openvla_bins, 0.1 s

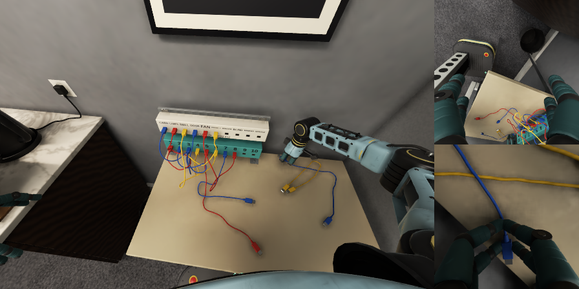R 335 77 772, 1 64 77, -71 54 -44, 0, tips 19 -9 130, 19 0 129, -19 13 130, -19 -13 130. L -475 194 390, 25 54 80, -33 -73 60, 112, tips 19 66 131, 19 -66 131, -19 -66 131, -19 66 131. Base. Camera 1446, 0 -63 -77

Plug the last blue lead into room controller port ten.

125 124 117 128 130 131 1 128 128 128 128 128 128 128 128 128 128 128 128 128 128 128 128 128 128 255 128 128 128 128 128 128 128 128 128 128 128 128 128 128 128
